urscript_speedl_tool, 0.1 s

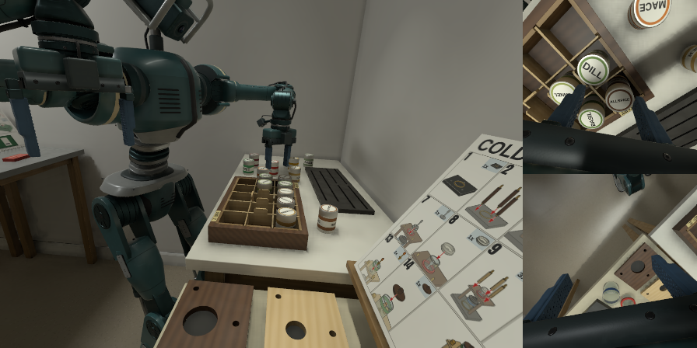R -259 84 362, -1 100 0, 65 0 76, 110. L 67 229 804, 0 100 -1, 82 1 57, 66. Base. Camera 347, 2 32 95, 100 -5 0

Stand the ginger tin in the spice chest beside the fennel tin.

speedl(in_tool([0.000, 0.000, 0.000, 0.00, 0.00, 0.00]), a=5) # right
rq_move(0) # right
speedl(in_tool([0.088, 0.217, -0.006, 0.00, -0.02, -0.13]), a=5) # left
rq_move(102) # left
set_base([0.000, 0.000, 0.00])
